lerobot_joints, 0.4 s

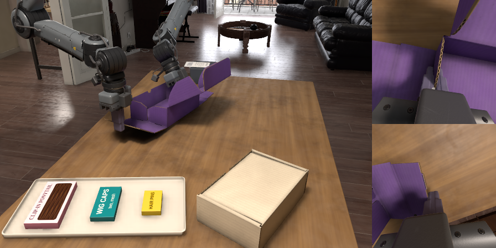R joints -26 -2 1 109 15 -82 -16, 272 -267 69, 1 -1 -100, -1 -100 1, 0. L joints 23 36 -103 96 30 -56 76, 298 117 21, 52 -5 -85, 0 -100 6, 6. Torso joints 646. Base. Camera 902 -964 552, -44 77 -46, 87 49 -1
{"right_j1.pos": -26.3, "right_j2.pos": -2.3, "right_j3.pos": 1.4, "right_j4.pos": 109.5, "right_j5.pos": 14.6, "right_j6.pos": -82.4, "right_j7.pos": -16.3, "right_grip.pos": 0, "left_j1.pos": 22.9, "left_j2.pos": 35.7, "left_j3.pos": -102.6, "left_j4.pos": 96.5, "left_j5.pos": 29.9, "left_j6.pos": -56.1, "left_j7.pos": 76.0, "left_grip.pos": 7, "t1.pos": 646.4, "forward.pos": 0.0, "left.pos": 0.0, "turn_left.pos": 0.0}

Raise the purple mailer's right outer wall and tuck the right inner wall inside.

{"right_j1.pos": -25.7, "right_j2.pos": 7.6, "right_j3.pos": -14.2, "right_j4.pos": 117.3, "right_j5.pos": 20.4, "right_j6.pos": -90.2, "right_j7.pos": -4.0, "right_grip.pos": 43, "left_j1.pos": 23.2, "left_j2.pos": 33.2, "left_j3.pos": -103.9, "left_j4.pos": 94.5, "left_j5.pos": 31.8, "left_j6.pos": -59.8, "left_j7.pos": 73.6, "left_grip.pos": 0, "t1.pos": 645.8, "forward.pos": 0.0, "left.pos": 0.1, "turn_left.pos": 0.0}
